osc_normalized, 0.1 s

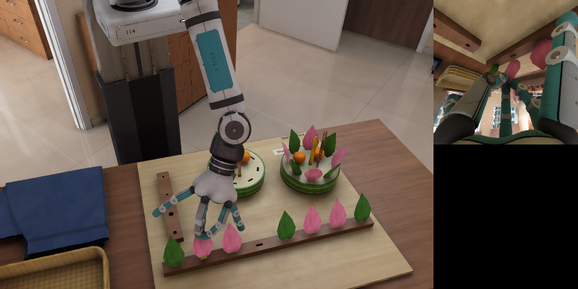R 729 -95 107, 29 -48 -83, 89 -19 42, 5, tips 0 -7 147, 108 -35 134, 7 10 147, -7 10 147, -106 -34 135. Base. Camera 1191 -288 818, -67 34 -67, 46 89 -1

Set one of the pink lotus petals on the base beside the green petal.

[-0.002, 0.000, 0.043, 0.000, 0.000, 0.000, 1.00, 0.000, 0.000, 0.000, 0.000, 0.000, 0.000, 0.000, 0.000, 0.000, 0.000, 0.000, 0.000, 0.000, 0.000, 0.000, 0.000, 0.000, 0.000]
